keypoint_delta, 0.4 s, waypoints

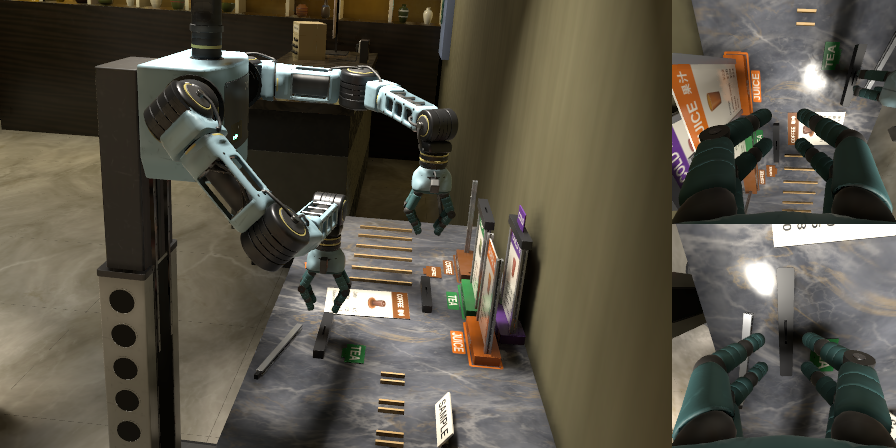R 9 692 1410, 0 100 0, 99 0 -12, 38, tips 18 -27 131, 19 27 131, -19 27 131, -19 -27 131. L 225 503 1423, 1 100 0, -100 1 8, 25, tips 19 21 131, 19 -21 131, -19 -21 131, -19 20 131. Base. Camera 782, 2 34 94, 100 -5 0

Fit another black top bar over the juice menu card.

R503571499496501500505501499t500500500i500500500m500500500r500500500 L500500500496500501505500500t500500500i500500500m500500500r500500500 B500500500
